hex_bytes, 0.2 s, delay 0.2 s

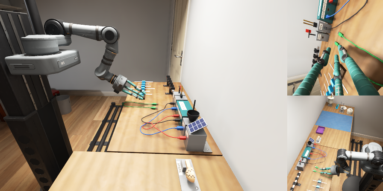R -12 389 827, 86 50 -9, -34 43 -84, 32. Base. Camera 457, 0 42 91, 100 1 0

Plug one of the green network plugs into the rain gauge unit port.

8087F497D800800800C09800800800
